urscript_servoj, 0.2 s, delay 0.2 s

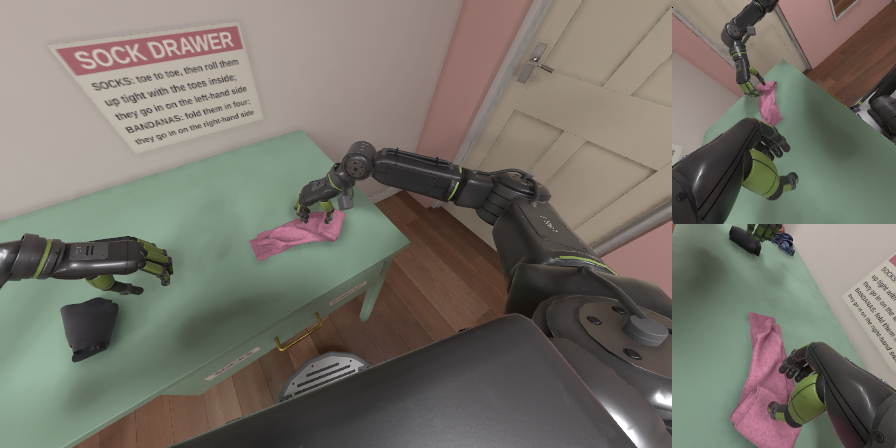R joints 65 42 -72 100 79 -57 -13, 488 -91 235, 0 0 -100, 43 90 0, 44, tips 15 16 124, 21 75 125, 4 75 125, -13 76 121, -28 78 109. L joints 29 68 -22 114 102 -79 -46, 378 274 296, 1 0 -100, -19 98 -1, 31, tips 15 -24 124, 21 -70 125, 4 -70 125, -12 -70 122, -28 -73 109. Torso joints 399. Base. Head -18 52. Camera 94 -22 722, 58 -19 -79, -31 -95 0
servoj([1.1344, 0.7403, -1.2607, 1.7439, 1.3859, -0.9904, -0.2191]) # right
rq_move(138) # right
set_thumb([0.015, 0.016, 0.124]) # right
set_index([0.021, 0.075, 0.125]) # right
set_middle([0.004, 0.075, 0.125]) # right
set_ring([-0.013, 0.076, 0.121]) # right
set_little([-0.028, 0.078, 0.109]) # right
servoj([0.5022, 1.1895, -0.3774, 1.9892, 1.7864, -1.3810, -0.8105]) # left
rq_move(172) # left
set_thumb([0.015, -0.024, 0.124]) # left
set_index([0.021, -0.070, 0.125]) # left
set_middle([0.004, -0.070, 0.125]) # left
set_ring([-0.012, -0.070, 0.122]) # left
set_little([-0.028, -0.073, 0.109]) # left
set_torso([0.399])
set_base([0.000, 0.000, 0.0000])
set_head([-0.3129, 0.9091])

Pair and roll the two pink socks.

servoj([1.1707, 0.7437, -1.2402, 1.7598, 1.4122, -1.0354, -0.2019]) # right
rq_move(134) # right
set_thumb([0.016, 0.016, 0.124]) # right
set_index([0.021, 0.077, 0.125]) # right
set_middle([0.004, 0.078, 0.125]) # right
set_ring([-0.013, 0.079, 0.121]) # right
set_little([-0.028, 0.080, 0.109]) # right
rq_move(171) # left
set_thumb([0.015, -0.023, 0.124]) # left
set_base([0.000, 0.000, 0.0002])
